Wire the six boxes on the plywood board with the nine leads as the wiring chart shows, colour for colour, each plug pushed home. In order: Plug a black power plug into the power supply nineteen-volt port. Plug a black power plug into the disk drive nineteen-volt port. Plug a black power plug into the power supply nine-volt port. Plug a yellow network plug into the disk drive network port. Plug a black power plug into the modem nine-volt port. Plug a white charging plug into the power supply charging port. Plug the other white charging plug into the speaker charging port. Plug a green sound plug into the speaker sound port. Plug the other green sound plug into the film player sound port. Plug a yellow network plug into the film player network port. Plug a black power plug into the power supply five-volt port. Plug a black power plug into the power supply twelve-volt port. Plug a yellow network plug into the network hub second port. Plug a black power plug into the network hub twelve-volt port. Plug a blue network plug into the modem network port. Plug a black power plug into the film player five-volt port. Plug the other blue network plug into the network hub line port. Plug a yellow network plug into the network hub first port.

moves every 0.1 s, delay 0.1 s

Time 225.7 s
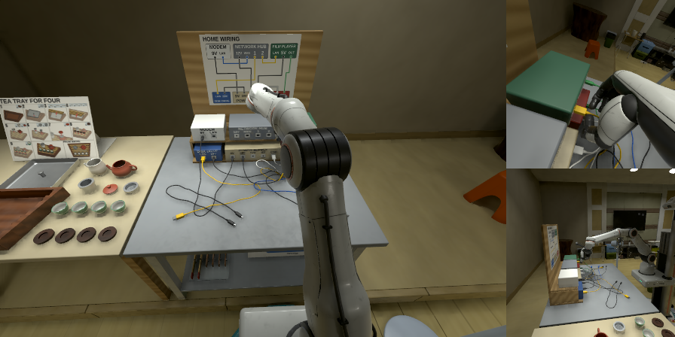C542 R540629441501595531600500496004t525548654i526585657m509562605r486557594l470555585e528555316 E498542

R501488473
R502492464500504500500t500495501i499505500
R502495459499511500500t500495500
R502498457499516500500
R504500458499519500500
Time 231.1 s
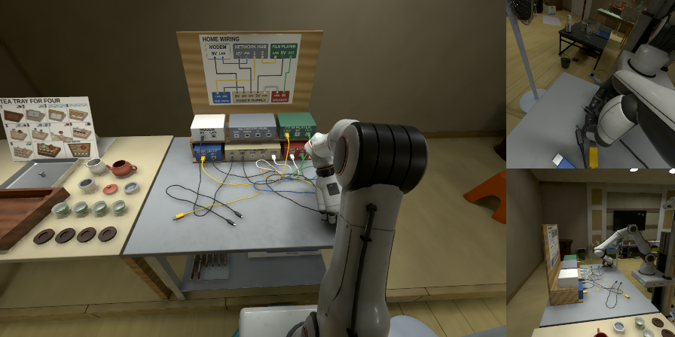C542 R584664361531595501504500400001t524551655i525585657m509562605r486557594l470555585e546548308 E498542

Rt500498500i500499500
R500500499t500501498i500498498m500500498r500500498l500501499
Rt501503498i501497498m500499495r500500496l501501496
R500500499r500500496
R500500499t501504499i501497499m500500495r500500496l501501496
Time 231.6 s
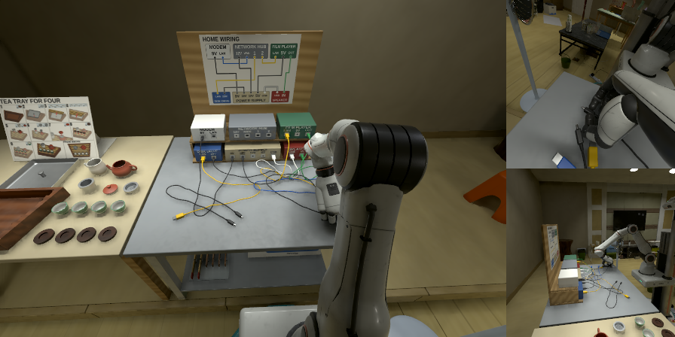C542 R584664361531595501504500400000t524551654i526582656m509562603r486557592l470556583e546548308 E498542

Ri500497499m500500495r500500496l501501496
R500500499r500501496
Rm500500496r500501496l500501497
Ri500496499m500500496r500501496l500501497
Rm500500496r500501496l500501497
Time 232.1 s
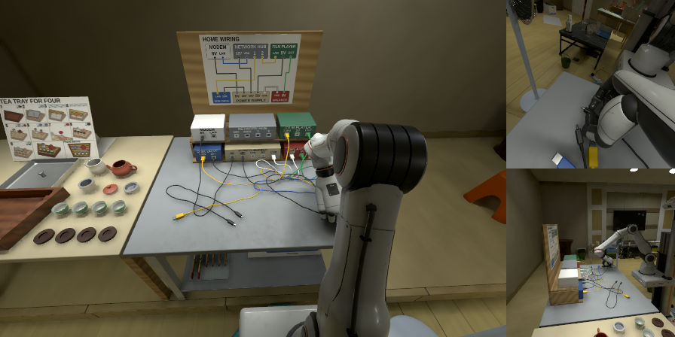C542 R584664361531595501504500400000t525551654i526581656m509562596r486558585l470557577e546548308 E498542

Rt500504499m500500496r500501496l500501497
hold
Rm500502498r499502498l500501498
hold
hold
R500495499t501506498i501495497r500501500
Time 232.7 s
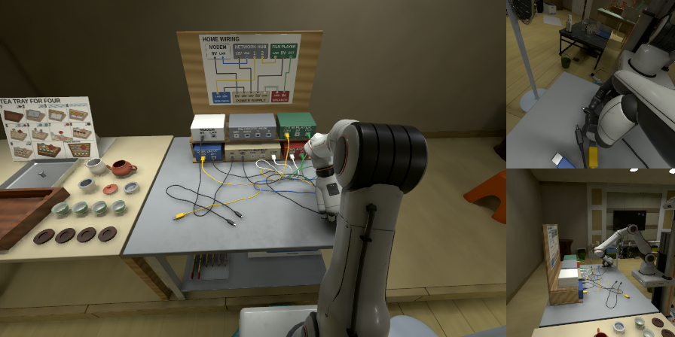C542 R584664361531595501504500400000t524551654i526581656m509563590r486560580l469560572e546548308 E498542

R500487499t501507498i501494497m500501499
R500479500500497500500i501493497r500501499
R498473501500493500500
R492469503499488500500
R485468507499484499500
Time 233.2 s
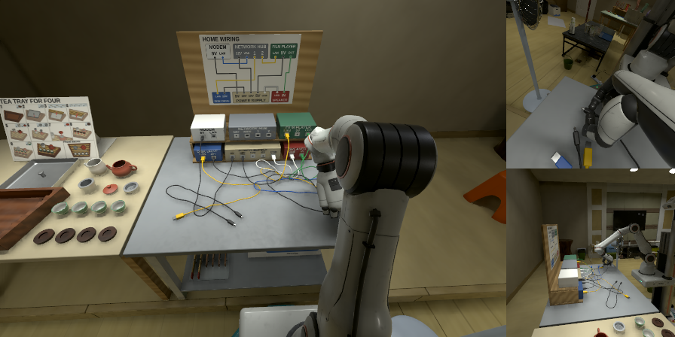C542 R583654361530595504511500401000t524552654i526581657m509564589r486561579l469560572e544544301 E498542

R475473513499482499500
R467481517499482499500
R463491520499482499500
R463497521499481499500
R462499521499481499500
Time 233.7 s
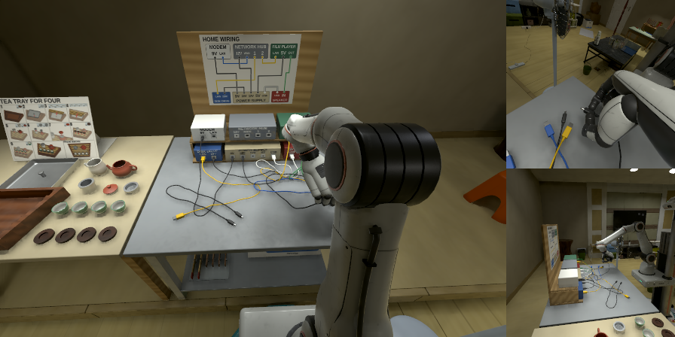C542 R567644370528595512544498410000t524552654i526580657m509564589r486561579l469560572e536542297 E498542

R462499521500481500500
R463499520500481500500
R462499520500481500500
R463499520500481500500
R463499521500481500500
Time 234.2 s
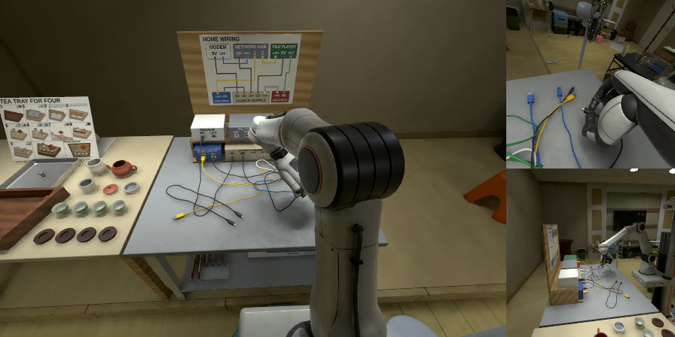C542 R548644381525595519570496429000t524552654i526580657m509564589r486561579l469560572e530543298 E498542

R464500521500481501500
R464500522500481501500
R466501524501481500500
R467503527501480500500t502507497
R472506530501481500500
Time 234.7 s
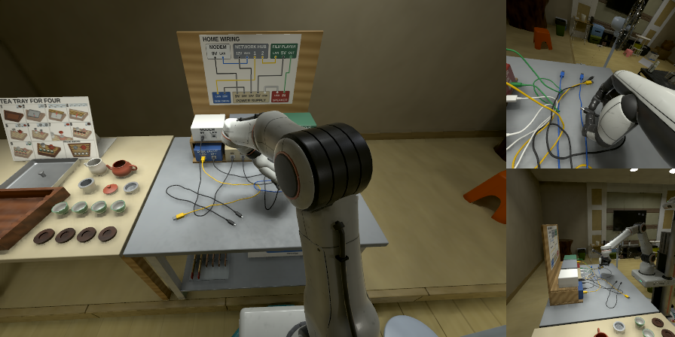C542 R528644393518595525591494458000t524552654i526580657m509564589r486561579l469560572e522545300 E498542

R476509533501481500500
R481512535501480500500
R486514535501481500500
R492515535501482501500
R496515533501484501500
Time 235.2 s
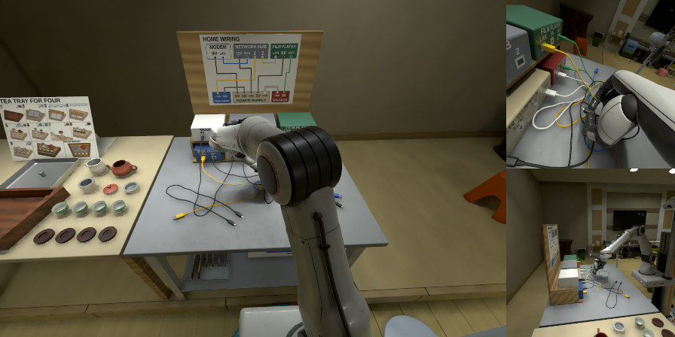C542 R514651414509595529600492495000t524552654i526580657m509564589r486561579l469560572e517551308 E498542

R499511526501489501500
R501508517502494500500
R502504509
R502501502501500501500
hold
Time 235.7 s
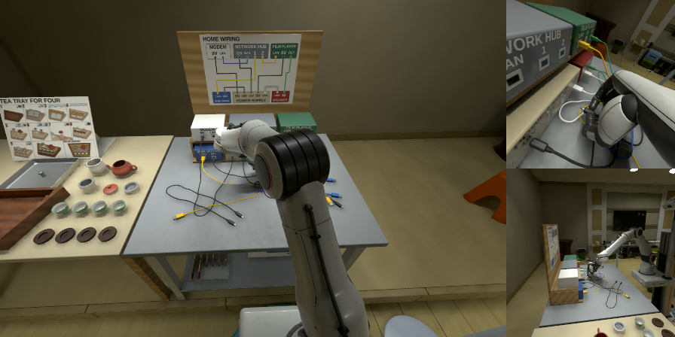C542 R513656424504595531599492509000t524552654i526580657m509564589r486561579l469560572e516554312 E498542

hold
R502499499501500500500
hold
R501499503
R500498509500501500500
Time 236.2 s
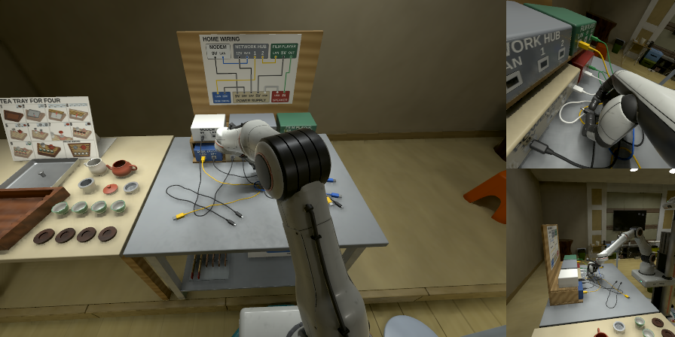C542 R513656424504595532599493509000t524552654i526580657m509564589r486561579l469560572e517554312 E498542

R500498514
R500497516500501500500
R501498516
R501498513
R501498509501500499500
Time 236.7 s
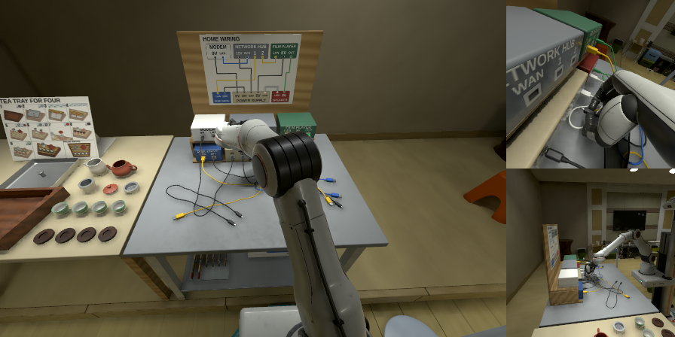C542 R513655432505595531599493508000t524552654i526580657m509564589r486561579l469560572e515558317 E498542

R501498506
R500499505
R501499504
R501499502
hold
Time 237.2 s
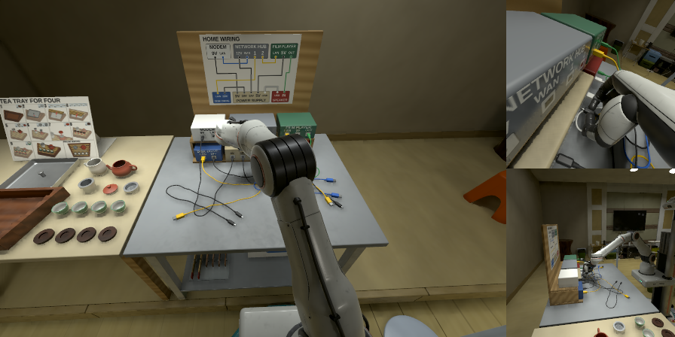C542 R513655436506595531599492507000t524552654i526580657m509564589r486561579l469560572e515561320 E498542

hold
R501499500t504511495i502490495m500499501
Rt504513494i502488494
R500499501t504514494i503487494
R500499502m500500499
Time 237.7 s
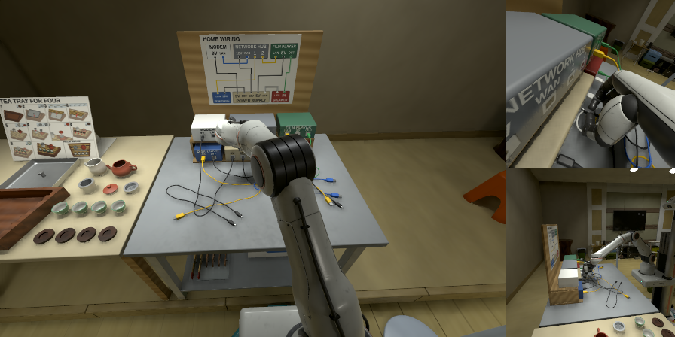C542 R513655436506595532599492508000t524552654i526580656m509564590r486561579l469560572e515561320 E498542

R500499502
R500499503i501487493
R500499504
R500499505
R500499505
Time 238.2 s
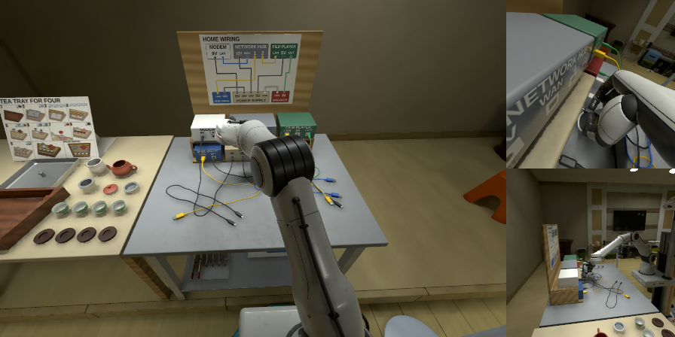C542 R512655437506595532599492507000t524553654i526580657m509564589r486561579l469560572e514562321 E498542

R500498506
R500498507
R500499506
R500499505500500500500
hold
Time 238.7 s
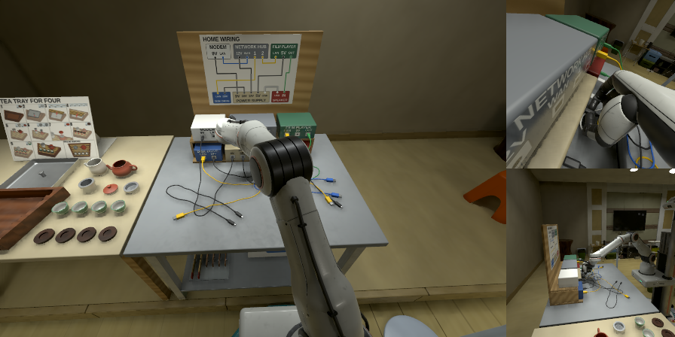C542 R512655439506595532599492507000t523553654i526580657m509564589r486561579l469560572e514564322 E498542

hold
R501499502
R501500499t504510495i502490495
R500500500t501504499i500497499
R500499501t499500500i500501500
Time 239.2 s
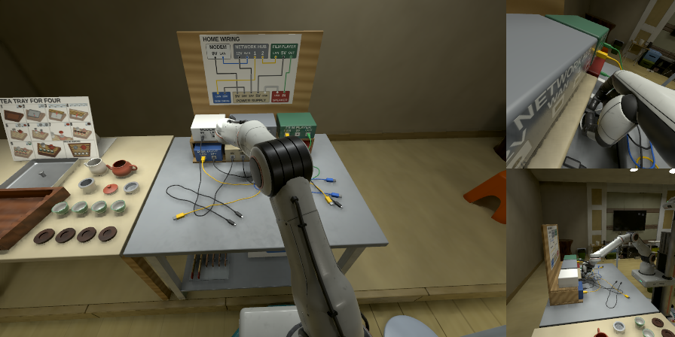C542 R512655438506595532599492507000t524553654i526580657m509564589r486561579l469560572e514563322 E498542

Rt499499500i500501500
R501499501t500498500i500501500
Rt501497500i500502500
hold
hold
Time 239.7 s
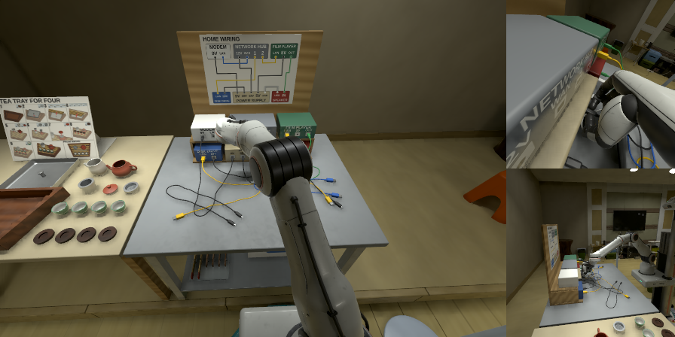C542 R512655439506595532599491507002t523550654i526583657m509564589r486561579l469560572e514564322 E498542

Ri500502500
hold
R501499499
R501495497i499501500
R501488494
R501483486m500499505r500499502l501498503
R502483475m500499508r500499505l500498505
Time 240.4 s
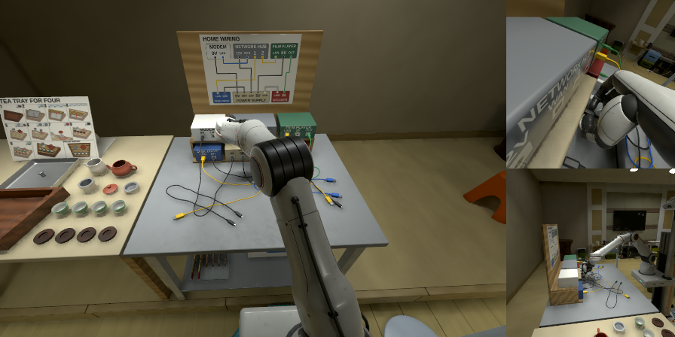C542 R512653438506595532599491507004t524549655i525585657m509564589r486561579l469560572e514562320 E498542

R503487471499497501500t501496500i500503500m500501510r500495507l501497508
R503491476499490503500m500500509r500498508l501498507
R503494481499485504500t500497500m500501505l500500504
R503496484499483504500m500500503r500501505l500500502
R503496486498482504500m500500503r500500503l500500503
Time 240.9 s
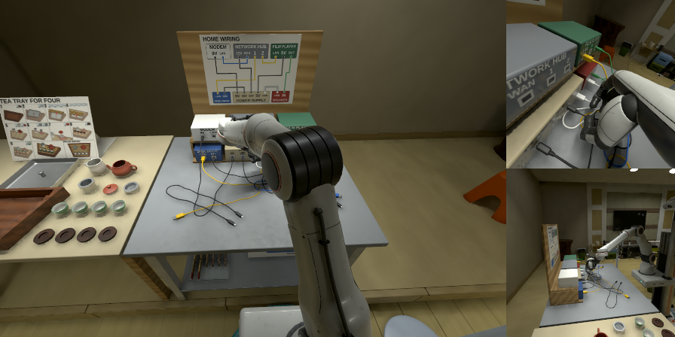C542 R513647426498595532598495520009t525545655i525588657m509563601r486557589l469556581e520549307 E498542

R504495487498481504500r500500503l501500502
R503495487498481504500r500500502l501500502
R503496487498482504500m500499502l501499501
R502495487498482504500
R501495487498482504500
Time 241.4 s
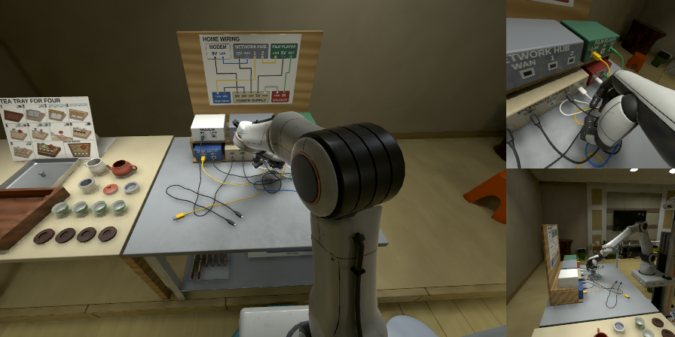C542 R513646418481595524583503555009t524545655i525588657m509562605r486557593l470556584e530539291 E498542

R501496488498481503500
R500496488497481503500
R499496488497481503500
R499496489497482503500
R498496489497482502500
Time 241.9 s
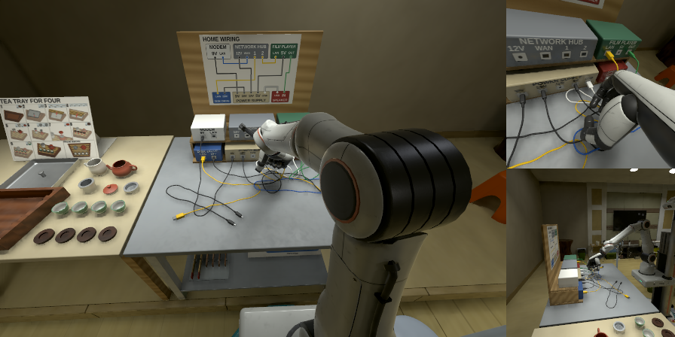C542 R512645412470595512561510578009t524545655i525588657m509562605r486557593l470555584e534537285 E498542

R497497489498482502500
R497497490498481502500
R496497490497481502500
R494497490497481501500
R494498490497481501500
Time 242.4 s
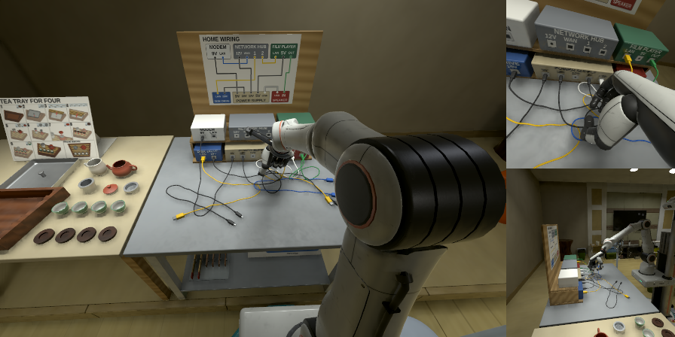C542 R510643406467594496530515594009t524545655i525588657m509562605r486557593l470555584e537536282 E498542

R493499490497481501500
R493499490498481501500
R492498490498481501500
R491498489498481501500
R490498490498481501500
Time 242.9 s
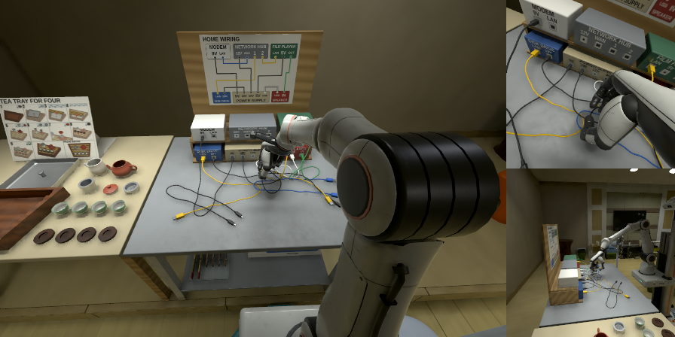C542 R506643399472594480492518598009t524545655i525588657m509562605r486557593l470555584e538537285 E498542

R491498490498481501500
R491499490498481501500
R490498490499481501500
R489499490499481501500
R489499490499481501500
